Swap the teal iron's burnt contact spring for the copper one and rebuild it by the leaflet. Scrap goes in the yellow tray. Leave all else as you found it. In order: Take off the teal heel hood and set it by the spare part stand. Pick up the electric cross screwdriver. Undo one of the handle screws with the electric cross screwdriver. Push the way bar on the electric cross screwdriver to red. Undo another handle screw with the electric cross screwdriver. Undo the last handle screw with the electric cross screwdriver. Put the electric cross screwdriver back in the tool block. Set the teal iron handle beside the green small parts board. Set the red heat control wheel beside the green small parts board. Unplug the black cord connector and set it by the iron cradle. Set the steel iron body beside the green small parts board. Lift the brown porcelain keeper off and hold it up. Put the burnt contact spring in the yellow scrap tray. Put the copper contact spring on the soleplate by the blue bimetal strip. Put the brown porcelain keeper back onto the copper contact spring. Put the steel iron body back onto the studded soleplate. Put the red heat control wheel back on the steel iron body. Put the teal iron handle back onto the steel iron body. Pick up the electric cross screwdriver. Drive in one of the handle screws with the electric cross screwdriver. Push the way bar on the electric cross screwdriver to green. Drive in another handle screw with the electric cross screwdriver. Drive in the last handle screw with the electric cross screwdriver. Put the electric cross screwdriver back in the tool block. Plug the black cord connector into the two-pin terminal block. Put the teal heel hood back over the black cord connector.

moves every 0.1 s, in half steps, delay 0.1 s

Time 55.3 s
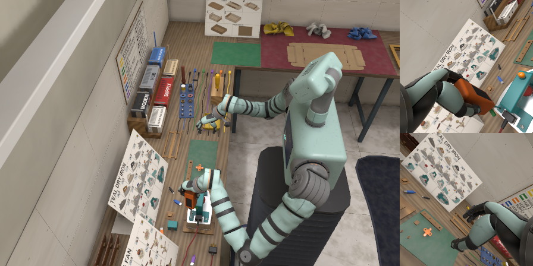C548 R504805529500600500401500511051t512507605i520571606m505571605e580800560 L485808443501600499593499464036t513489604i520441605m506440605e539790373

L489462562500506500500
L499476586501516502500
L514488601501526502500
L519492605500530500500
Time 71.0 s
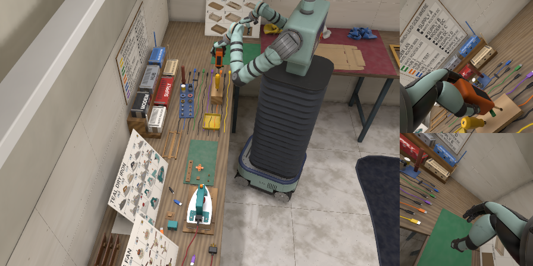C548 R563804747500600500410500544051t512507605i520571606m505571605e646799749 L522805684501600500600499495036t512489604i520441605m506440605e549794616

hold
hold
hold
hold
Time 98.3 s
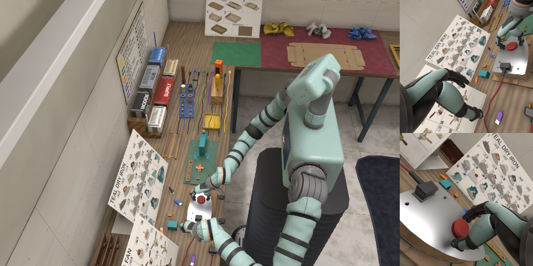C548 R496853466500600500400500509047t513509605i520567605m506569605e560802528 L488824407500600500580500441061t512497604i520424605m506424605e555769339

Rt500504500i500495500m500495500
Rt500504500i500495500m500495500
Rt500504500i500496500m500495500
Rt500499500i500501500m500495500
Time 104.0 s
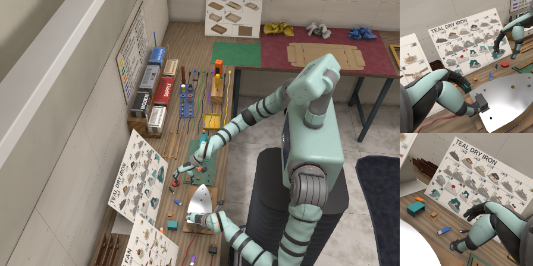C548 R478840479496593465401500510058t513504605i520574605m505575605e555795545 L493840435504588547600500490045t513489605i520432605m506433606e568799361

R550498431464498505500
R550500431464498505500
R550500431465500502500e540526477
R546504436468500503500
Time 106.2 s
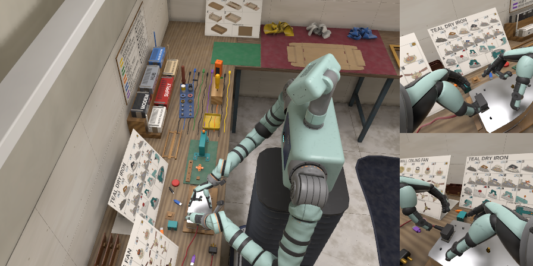C548 R495845451493570429400500510053t512493604i512581606m505536563e572807533 L493842436505588547600500490045t513489605i520432605m506433605e568800363

R501512488497500499500t500509500i500491499 L504518512
R498512488t500505499i500490500 L505516509
R498510488t500503498i500496500 L505512509
R502508490t500508499i500495500 L504510507
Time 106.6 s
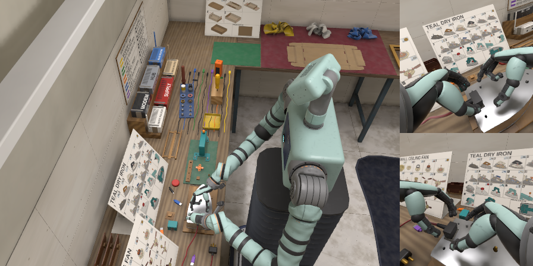C548 R494848449493569428400500510035t513505605i512569605m505536563e571807531 L493846438505588547599500489045t513489605i520432605m506433605e568801364

R501506493t501500500 L502508508
R501506493t500504500i501492499m500500498 L502508508
R501504493t500503500i500499500m500500499 L503508505
R502504495t500505500m500500501
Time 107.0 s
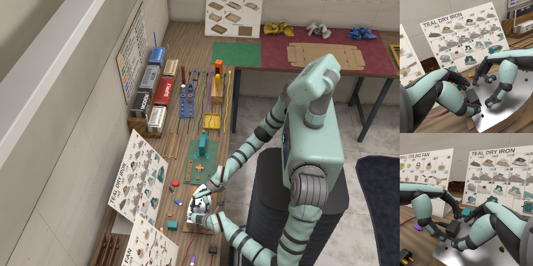C548 R494850446493569428400500510029t513508605i513564605m505537562e571808528 L494849440505588547599500489045t513489605i520432605m506433605e569802366

R502504495t500501500i500501500m500500501 L501498502
R501504493t500505500i501495500m500500499
R501504493t500502500i500501500m500501500
R502502495m500500501
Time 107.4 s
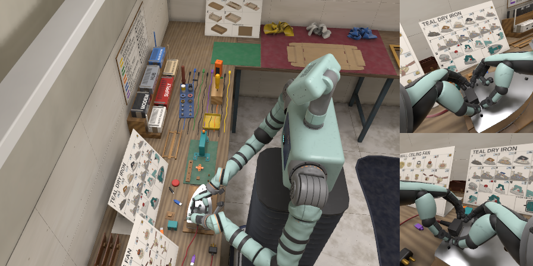C548 R494852445493569428400500510024t513512605i513562605m505536562e571808526 L493850440505588547599500489045t513489605i520432605m506433605e569803367

R502502495i500505500m500500501 Li501501500
L504496503
R502498499 Li501502500
Ri500501500
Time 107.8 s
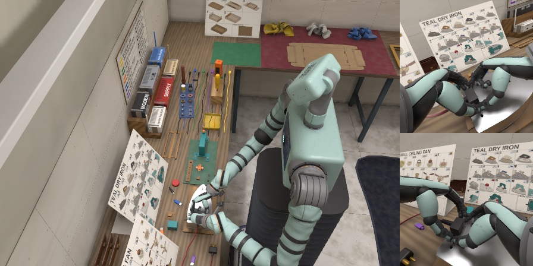C548 R494853443493569428400500510024t513514605i513566605m505537563e571808524 L494850440505588547599500489045t513489605i520432605m506433605e569803367

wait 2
Ri500499500
hold
L502498499i500499500
Ri500499500 Li499499500
hold
Ri500499500
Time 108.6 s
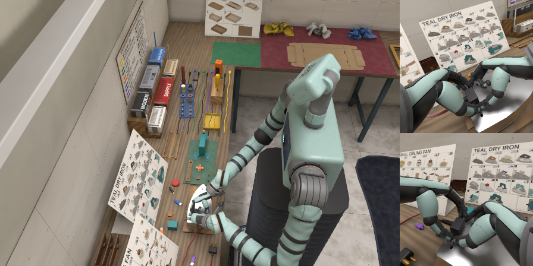C548 R494853443493569428400500510024t513514605i513565605m505537563e571808524 L494850440505588547599500489044t513489605i520433605m506433605e569802367

Li500499500
Lt500497500i500502500m500503500
Ri500499500 Lt500495500i500505500m500505500
Lt500495500m500505500
Lt500495500i500505500m500506500
Lt500495500i500505500m500506500
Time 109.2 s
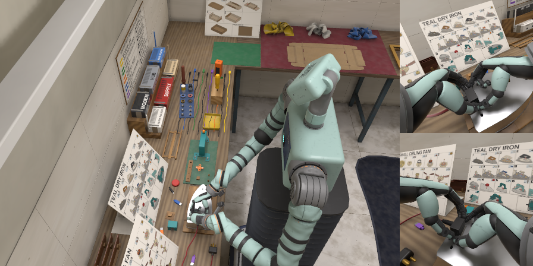C548 R494853443493569428400500510024t513514605i513565605m505537563e571808524 L494850440505588547599500489035t513485605i520437605m506437605e569802367

Lt500495500i500505500m500506500
Lt500495500i500505500m500501500
Lt500498500i501500500
L503496501t500493498i500503499m499505498
Lt501485496i499507498m499509497
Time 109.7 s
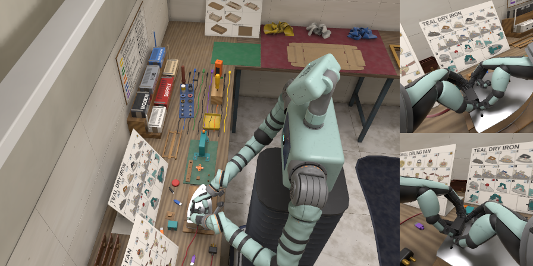C548 R493853443493569428400500510024t513514605i513564605m505537563e571808524 L493850440505588547599500489028t513481605i520441606m506441606e569802367

Lt502480494i498511497m499512496
hold
Lt502480494
Lm500511496
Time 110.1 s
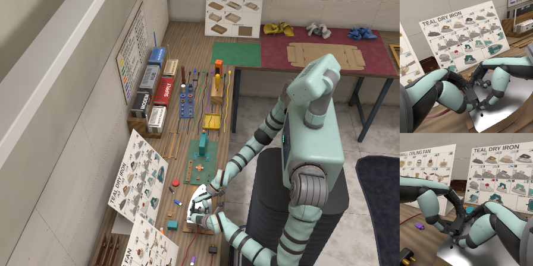C548 R494853443493569428400500510024t513514605i513564605m505537563e571808524 L493850440505588547599500489025t513480604i519442605m505442605e569802367

hold
Rt500503500i500498500
Rt500505500i500495500
hold
Rt500505500i500495500
Rt500499500i500495500
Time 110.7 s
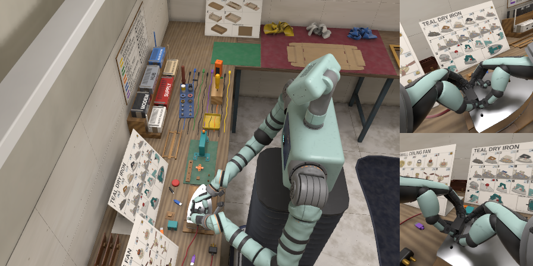C548 R494853443493569428400500510019t513517605i513561605m505537563e571808524 L493850440505588547599500489025t513480604i519442605m505442605e569802367

Rt500499500i500495500
Ri500498500
Rt500506499i500497499m500500499
Rt501510498i501493498m500500497
Rt500511498i501491498
Ri501491498m500500497
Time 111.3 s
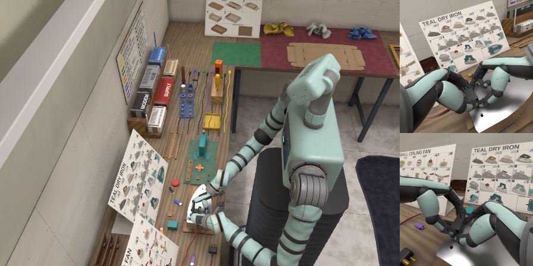C548 R494853443493569428400500510015t513519604i513557605m505537560e571808524 L493850440505588547599500489025t513480604i519442605m505442605e569802367

R501500502m500500497
R501502502t501510498
R503502501m500500497 L503494501
R503504501 L503492501
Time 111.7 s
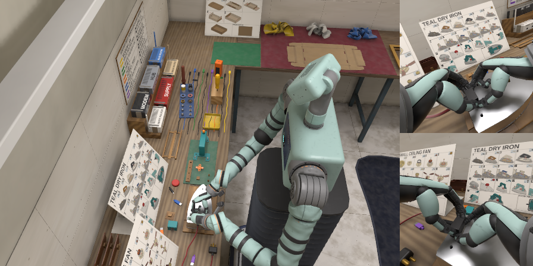C548 R493853443493569428400500510015t513519604i513556605m505537557e571808524 L493850440505588547599500489025t513479604i519442605m505442605e569802367

R503504501 L503490501
Rt499510498m500500498 L502488499
L502486499
L503484501
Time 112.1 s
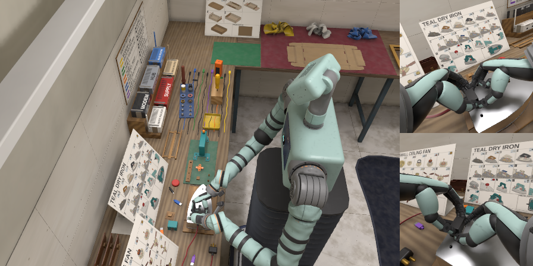C548 R493853443493569428400500510015t514519604i513556605m505537554e571808524 L494850440505588547599500489025t512479604i519442605m505442606e569802367

Rm500501498 L503482501
L502484499
L502484499
L500482500
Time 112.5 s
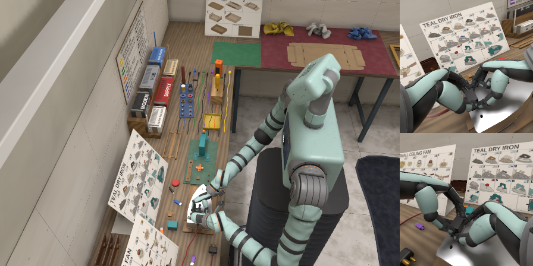C548 R494853443493569428400500510015t515519604i513556605m505538553e571808524 L494848440505588547599500489025t512479604i519442605m505442606e569802366

Rt499509498
hold
hold
hold
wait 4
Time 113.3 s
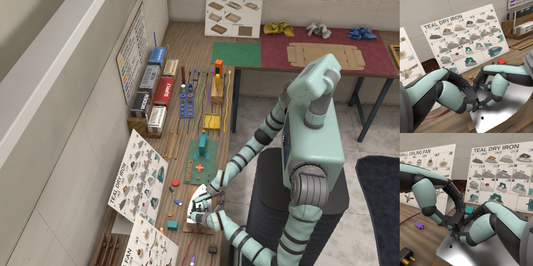C548 R494853443493569428400500510010t515523604i513553605m505538553e571808524 L494847440505588547599500489025t513480604i519442605m505442606e568802366

Lt501480494
hold
Rt498504499i500498499m500500502
R501498502t498496500i499506500m500499506
R501496502t498490501i499512501
R501494502t498489501i499513501
R503494501t498489501i500509501m500500505
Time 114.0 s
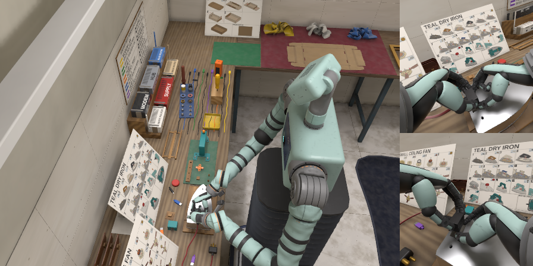C548 R493853443493569428400500510018t514518604i512562605m505537558e571808524 L493847440505588547599500489025t513480604i519442605m505442606e568802366

R503494501i500503500 L503494501
R502488504t500499500 L504486498
R504482507 L503478494
R505478513503500501500 L501486472
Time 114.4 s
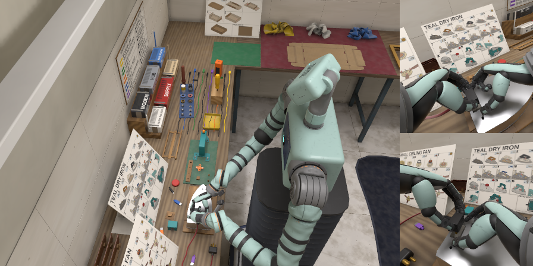C548 R493852444493569428400500510028t513511605i512567605m505537562e571808525 L494845439505588547599500489025t512480604i519442605m505442606e568801365

R503474519506500499500 L501498450
R504466529517500498500e495494530 L500510439
R507462544526500498500 L499522437
R509464552532500497500 L500550457
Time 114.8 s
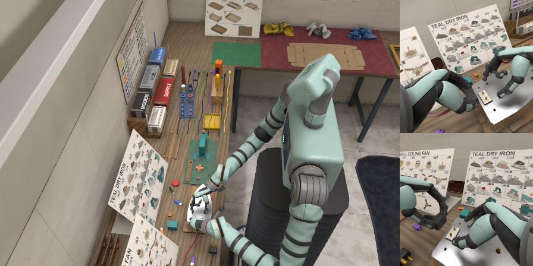C548 R494846450494576435400500510027t513512605i512567605m505537562e571807531 L493846428505588547599500489025t512480604i519442605m505442606e570796356

R509470556537500497500 L502578478
R508482559537500497500 L501574493
R508494559537500497500 L502558499
R508502559538500496500e490494516 L504536503
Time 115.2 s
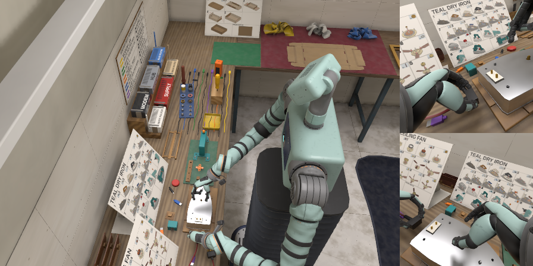C548 R496842463495590457401500510027t513512605i512567605m505537562e571806535 L493862423505588547599500489025t512480604i519442605m505442605e569798359

R507508557536500495500 L503518501
R505508549531500495500 L503512501
R505504540528500497500 L503508501
R503500523 L501504502
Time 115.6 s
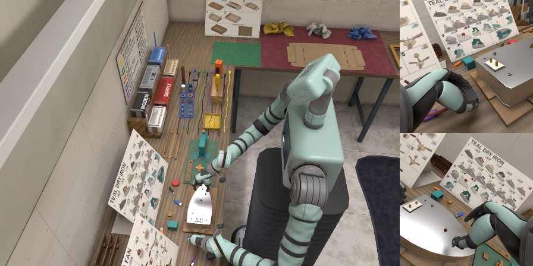C548 R497844475498598481401500510027t513512605i512567605m505537562e570805538 L493867423505588547599500489025t512480604i519442605m505443605e568799360

R502498508504500500500
L502500499
hold
hold
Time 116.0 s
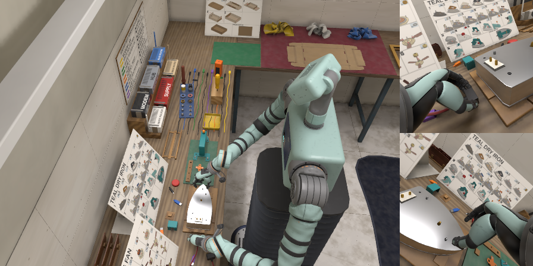C548 R497844477499599485401500510027t513512605i512567605m505537562e570805538 L493867423505588547599500489025t513480604i519442605m505443605e568799361

R502498499
hold
R502498499
R501498497
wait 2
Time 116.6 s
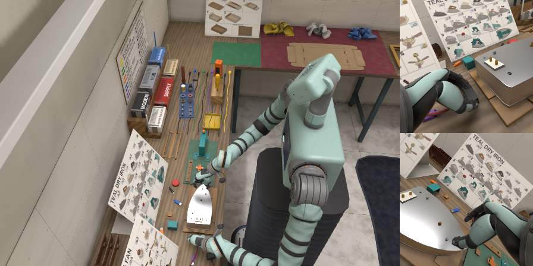C548 R497844477499599485401500510027t513512605i512567605m505537562e570805537 L493867423505588547599500489025t513480604i519442605m505443605e568799361

hold
Ri500501500
Rt500496500i502506501m499500508
Rt500488501i504514501m499508526
Rt500481499i505518499m499532539
Rt500482498i505515498m501545533
Ri504509498m501543516
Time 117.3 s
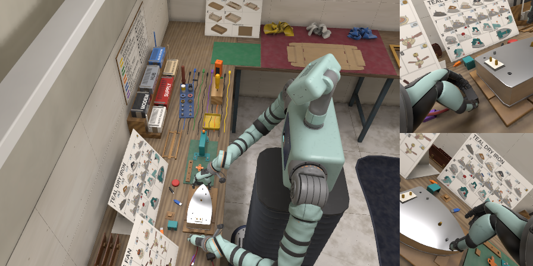C548 R497844477499599485401500510049t513501606i516580606m504545590e570805537 L493867423505588547599500489025t513480604i519442605m505443605e568799361

Rm501526503
hold
Lt500480494
hold
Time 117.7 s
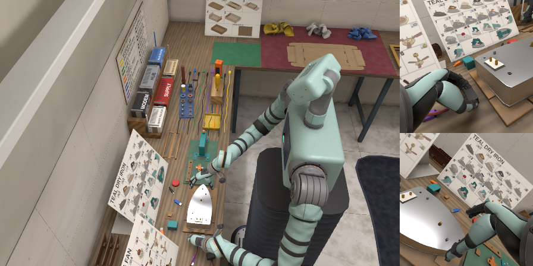C548 R497844477499599485401500510080t513490603i520589604m505588606e570805537 L493867423505588547599500489025t513480604i519442605m505443605e568799361

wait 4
Lt500488497i500506499m500506498
Lt500498500i500501500m500501500
Lt500501500i500499500m500499500
Lt500501500i499498500m500499500
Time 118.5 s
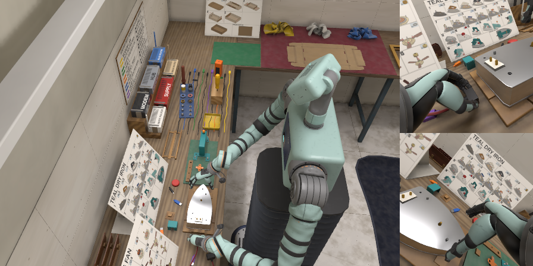C548 R497844477499599485401500510080t513489603i520589604m505589606e570805537 L493867423505588547599500489027t513481605i520442605m506442605e568799361

Lt500501500i500498500m500498500
Lt500502500i500498500m500497500
Lt499507500i500493500m500493500
Lt499512500i500488500m500488500
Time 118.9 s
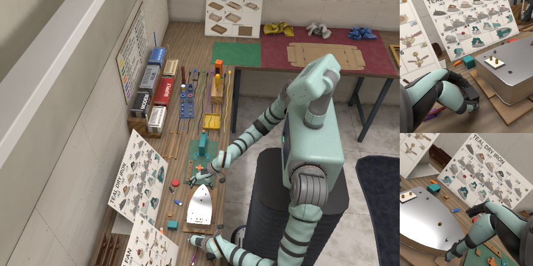C548 R497845476499599485401500510080t513489603i520589604m505589606e570805537 L493868423505588547599500489034t513484605i519438605m506438606e568799361

Lt500515500i500484500m500485500
Li500489500
hold
hold
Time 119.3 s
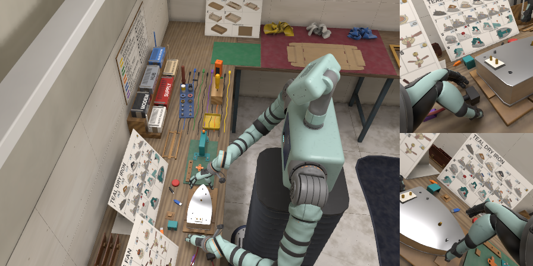C548 R497845477499599485401500510080t513489603i520589604m505589606e570805537 L493868423505588547599500489062t513498605i519423605m506424606e568799361

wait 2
L503494501
hold
L501492502
L501484502
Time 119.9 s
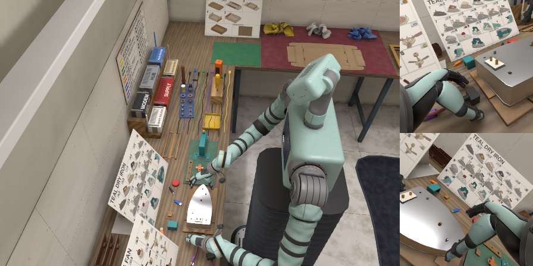C548 R497845477499599485401500510080t513489603i520589604m505589606e570805537 L493867423505588547599500489064t513499605i519423605m506423605e568799360

L503470501
L504450503
L502432508503498501500
L500420518511492499500
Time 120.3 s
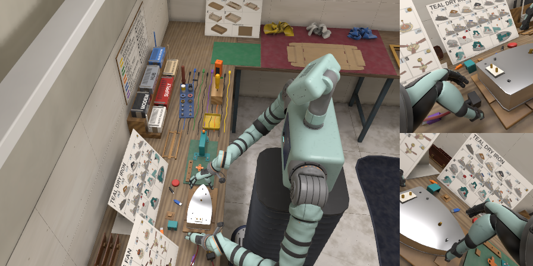C548 R497845476499599485401500510080t513489603i520589604m505589606e570805537 L493859424505588547599500490064t513499605i519423605m506423605e570798358

L499420525515488499500
L500432527515490499500
L499450521512492501500
L501474511
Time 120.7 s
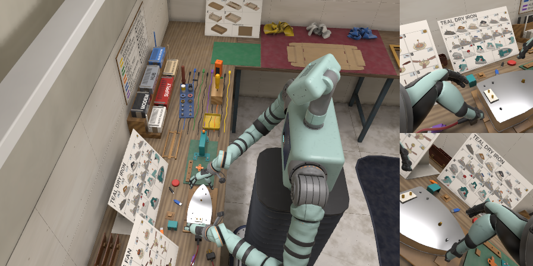C548 R497845477499599485401500510080t513489603i520589604m505589606e570805537 L492843429501583556600500497064t513499605i519423605m506423605e573799358

L503492505502498499500
L501498502502500499500
hold
hold
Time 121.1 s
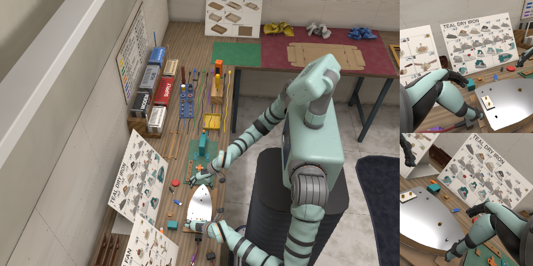C548 R497845477499599485401500510080t513489603i520589604m505589606e570805537 L492842429501582557600500498064t513499605i519423605m506423605e573799359

hold
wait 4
R504524503502498499500 L505518504
R505548504 L505540506
R505546504 L505552506
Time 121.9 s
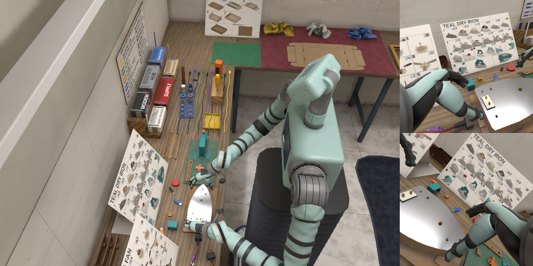C548 R497849477499599486400501509080t513489603i520589604m505589606e570806538 L493845430501582557600500498064t513499605i519423605m506423605e574800360

R502532504 L504554507498502501500
R501522502501500502500 L504544507
R503516501e496498502 L503528505
R503508501 L503518505
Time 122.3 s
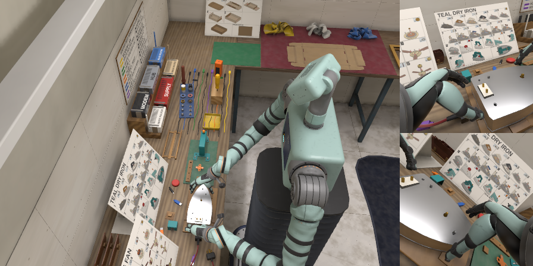C548 R497856477499599487400500509080t513489603i520589604m505589606e570806537 L493856431501582557600500497064t513499605i519423605m506423605e573802363

L503512505
L502504504500500500500
hold
hold
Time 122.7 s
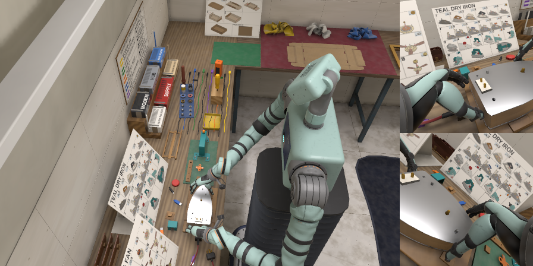C548 R497857477499599487400500509080t513489603i520589604m505589606e570805537 L493859432502582557600500497064t513499605i519423605m506423605e573802364

R503498501
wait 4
Rt500505501i500492501m500496499
hold
Rt500507501i500493501m500495500
Rt500507500i500495500m500494500
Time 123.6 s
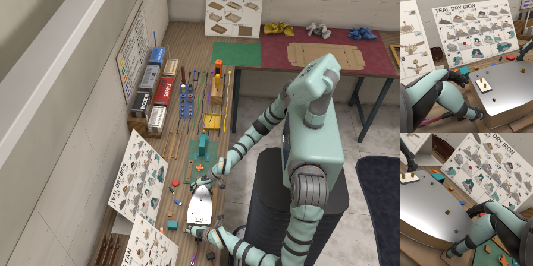C548 R497857477499599487400500509076t513495604i520582605m505585605e570805538 L493859432502582557600500497064t513499605i519423605m506423605e573802364

Ri500498500m500494500
Rt499500500i500501500m500495500
R503496501t500499500m500494500
Rm500495500
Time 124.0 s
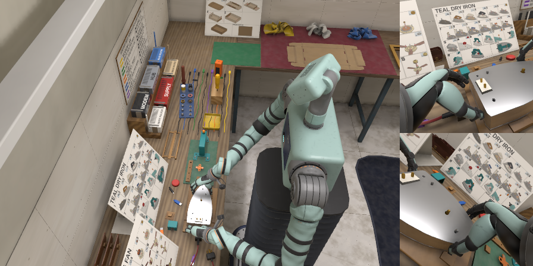C548 R497857477499599487400500509070t512497604i520582605m505578605e570805538 L493859432502582557600500497064t513499605i519423605m506423605e573802364

Rm500495500
Rm500495500
Rm500495500
Rt500507501i500498500m500498500
Rt500514501i500494501m500495500
Rt501521501i500491501m500492499
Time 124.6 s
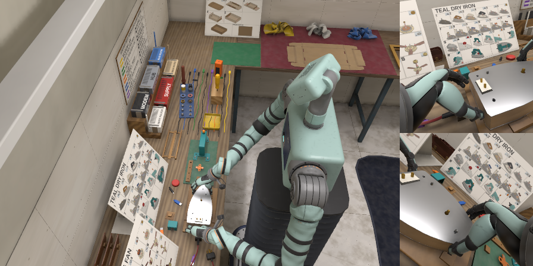C548 R497857477499599487400500509065t512499604i520580606m505573605e570805538 L493859432502582557600500497064t513499605i519423605m506423605e573802364

Rt501521500i500491501m500490498 L502496504
Ri499490501m500489498 L502496508
L502498508
L503498510i501500500
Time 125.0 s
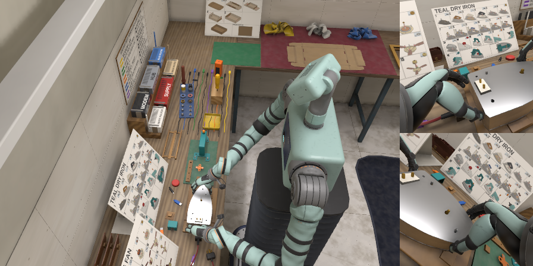C548 R497857477499599487400500509062t512501605i520579606m505573605e570805538 L493859433502582557600500497064t511499605i519422605m506423605e573803365

L503498510
L503498510
R501496497 L503496510t503499500
R501492497 L503492510i502500500
